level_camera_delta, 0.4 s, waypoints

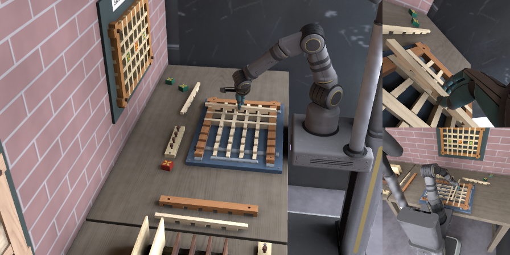R 191 1000 1729, -1 100 1, 22 -1 98, 12, tips 13 27 105, 18 51 105, 4 51 105. Base. Camera 1072, -1 54 84, 100 2 0

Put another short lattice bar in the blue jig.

R488509407499497500488t500503499i500499500m500499500
